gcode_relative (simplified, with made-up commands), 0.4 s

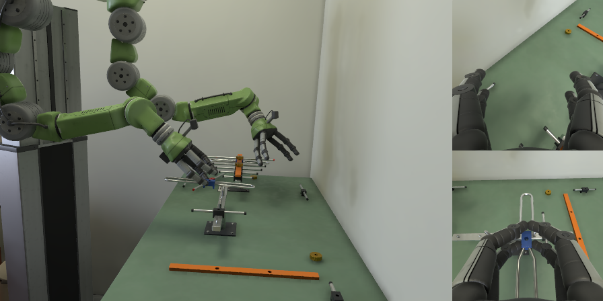R 509 5 174, 71 27 -65, 37 -93 1, 0, tips 18 -6 146, 18 7 146, -18 13 147, -18 -17 147. L 606 331 174, 63 -31 -71, -43 -90 1, 126, tips 18 74 147, 18 -74 147, -18 -74 147, -18 74 147. Base. Camera 949 -846 444, -41 89 -20, 91 42 4

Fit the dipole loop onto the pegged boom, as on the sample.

T1 G91 G1 X-59.8 Y65.4 Z-6.7
T2 G91 G1 X0.4 Y1.7 Z0.8 A-0.1 B-0.3 C0.3 S126.1
